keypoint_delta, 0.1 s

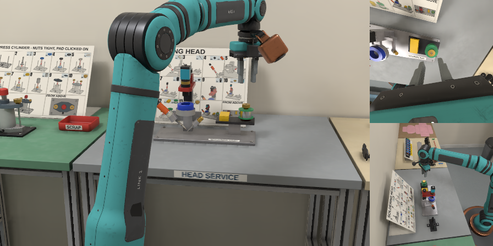R 202 270 1415, 0 100 0, 96 0 28, 33. Camera 468, 0 28 96, 100 0 0

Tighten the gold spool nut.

R500497500499501500499501500
